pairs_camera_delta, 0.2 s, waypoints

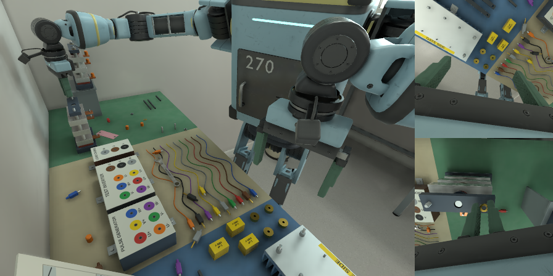R -518 -168 796, -4 82 57, -72 -42 55, 14. L 146 61 385, -4 82 56, -78 -38 50, 110. Base. Camera 529, 4 -82 -56

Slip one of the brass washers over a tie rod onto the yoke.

R: position x=+1 y=-3 z=+6 rotation rx=-0.1 ry=+0.0 rz=+0.0 grip=-14 | L: position x=+0 y=+0 z=+0 | base forward=+0 left=+0 turn_left=+0.0
